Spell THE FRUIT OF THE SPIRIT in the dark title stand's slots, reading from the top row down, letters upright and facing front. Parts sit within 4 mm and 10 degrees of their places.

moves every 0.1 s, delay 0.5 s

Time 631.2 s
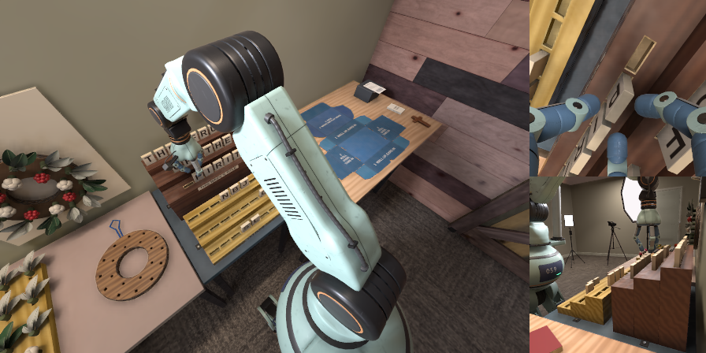C553 R443641365501600501438499578034t500475647i522512646m478512647e494532314

R535519471499500500500
R534520472
R533522473
R531525474
R528528475
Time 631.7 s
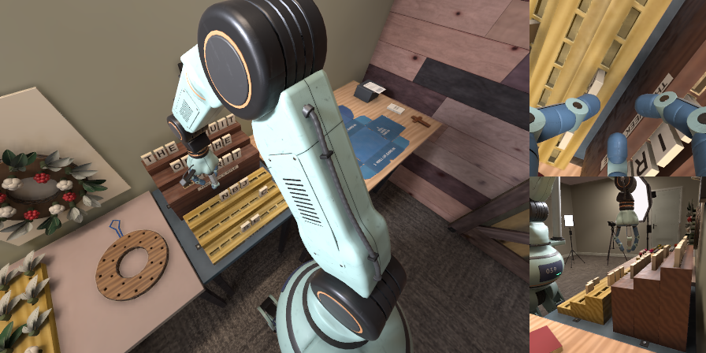C553 R460646350501600501438499578034t500475647i522512646m478512647e503522306

R524530478499500500500
R520530482
R514527487
R508522492
R503513496
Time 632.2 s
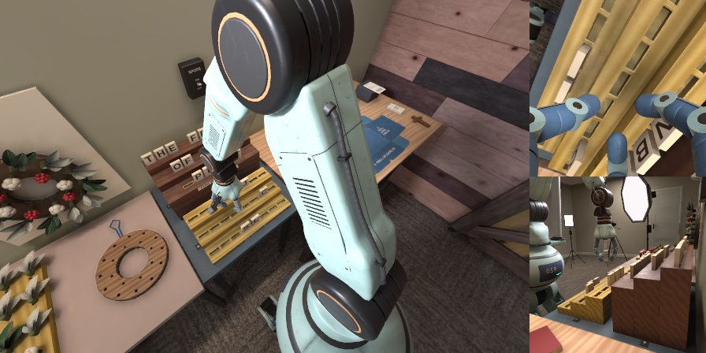C553 R477660335500600501438500578034t500475647i522512646m478512647e506520305

R501505499
hold
hold
R500508500
R500517500
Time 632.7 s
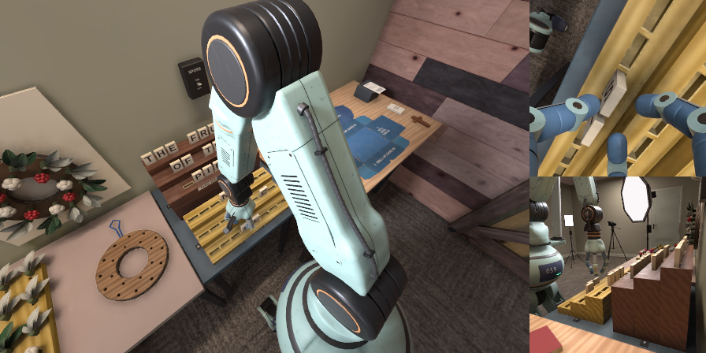C553 R484672328500600500438500578034t500475647i522512646m478512647e501526311

R500520500
R500517500
R500510500
R500503500
hold
Rt500507500i495497500m506497500
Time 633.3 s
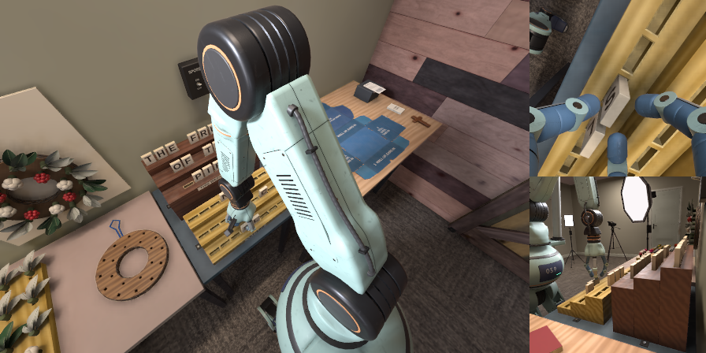C553 R484677328500600500438501578034t500475647i522512646m478512647e497531315

Rt500513500i490494500m511494500
Ri490494500m511494499
Rt500504498i496498498m505497497
Rt500511494i486492492m515491491
Rt500519488i477486483m523486483
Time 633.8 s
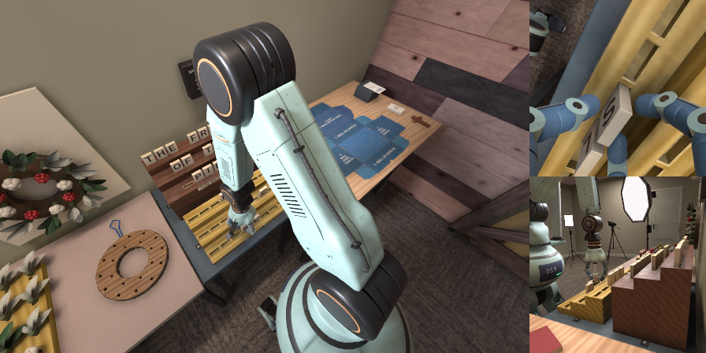C553 R484681328500600500438500578032t500476647i521512646m479512647e496533317

R500498500t500525485i473483479m528483479
R500490500t500526483i475483478m526482477
R499481501t500527483i476483479m525482477
R495472502
R489466505
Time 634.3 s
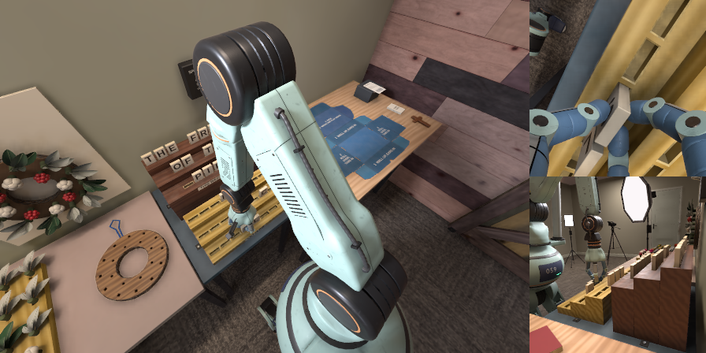C553 R484681328500600500438500578008t500485646i508507644m492507644e496533317

R477467510i477482478
R466471514500500500500
R461473517
R460475518
R460474518
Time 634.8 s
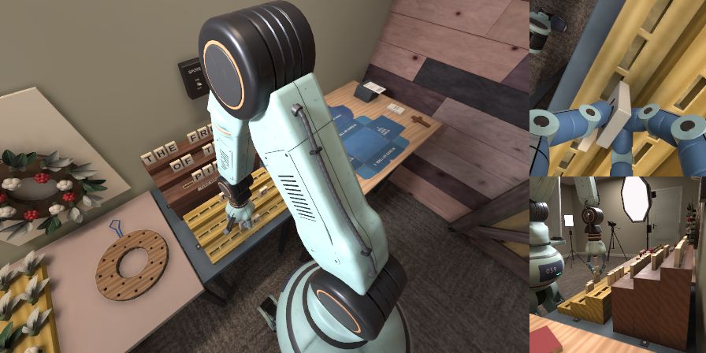C553 R480667330500600500438500579005t500486645i506507642m495507643e502524310

R460475517
R459475518
R460476518
R460480521
R462487524
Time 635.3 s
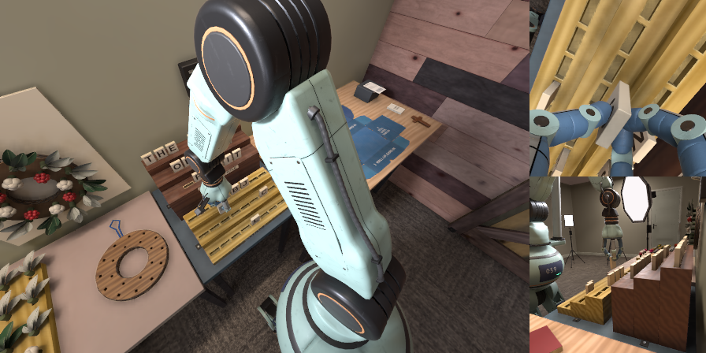C553 R461654339500600500438500579005t500486645i506507642m495507643e501522305

R467499526500500501500
R474509527
R482512523
R489511516
R495506508
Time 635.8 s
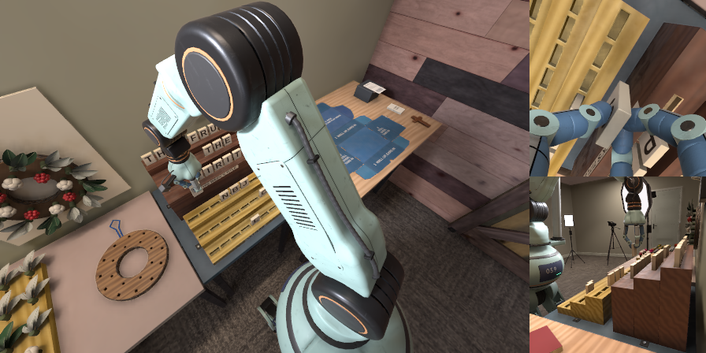C553 R439642350501600500438501579005t500486645i506507642m495507643e494528307

hold
hold
hold
R500501500
R500503501
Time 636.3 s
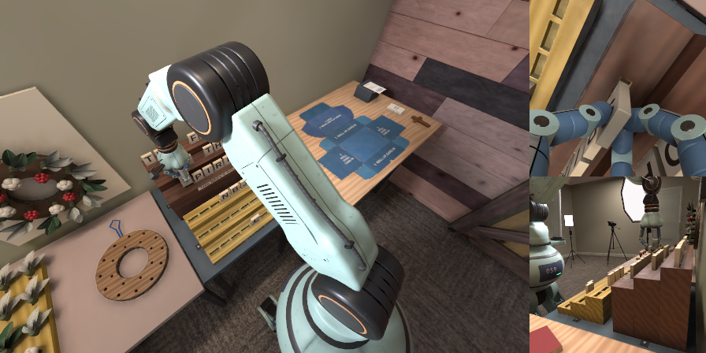C553 R430647361500600500438500579005t500486645i506507642m495507643e487538314

R501504501500501500500
R501505501
R500506500500501500500
R500506500
R500505499
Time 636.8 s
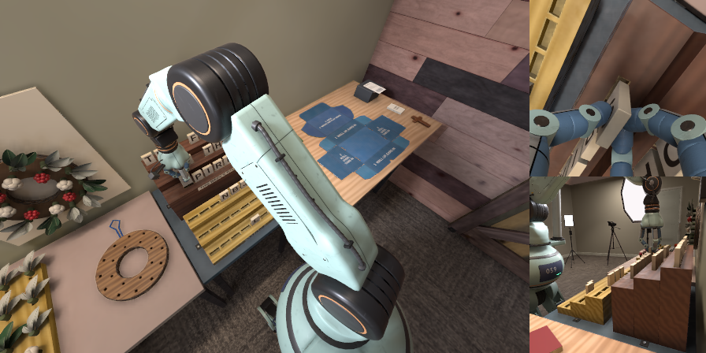C553 R431648361500600500438500579005t500486645i506507642m495507643e487538314

R500506500
R500506500
R500505500
R500504500
hold
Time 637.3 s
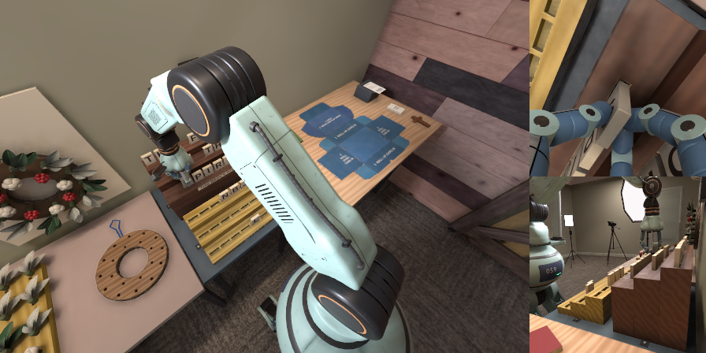C553 R431651361500600500439500579005t500486645i506507642m495507643e486539315

hold
Rt500524485i478484481m523483480
Rt500511495i489492493m511492493
R500501500t500499500i501500500m499500500
Rt500497500i502501500m498501500
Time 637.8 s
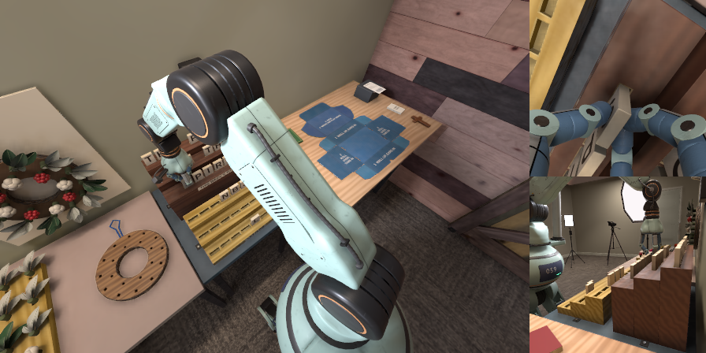C553 R431653361500600500439500579005t500486645i506507642m495507643e486540316

R500501500t500496500i504502500m496502500
Rt500497500
hold
Ri502501500m497501500
Rt500498500i505501502m494501502
R499490501t500495501i509502503m490503503
R499477502t500495501i509502503m491502503
R507471503t500496501i507502502m493502502
